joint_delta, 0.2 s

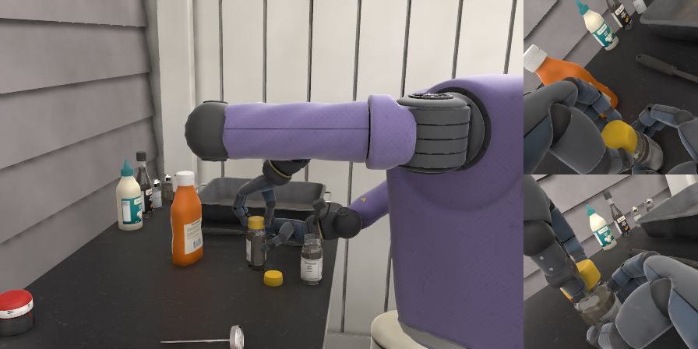R joints 73 -12 -110 61 -29 -30 -171, 520 259 46, 1 94 -34, 100 0 1, 35, tips 18 13 105, 26 63 107, 7 63 107. L joints 100 50 -105 120 46 -90 112, 520 269 104, 0 1 -100, -80 -60 0, 30, tips 17 -14 106, 26 -59 107, 7 -59 107. Torso joints 252. Camera -365 842 488, 80 -54 -26, -55 -83 1

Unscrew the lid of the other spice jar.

R500499498500503499498485t504537487i500472488m500483494 L492433523435591373681485t507461486i500526488m500516495 T499
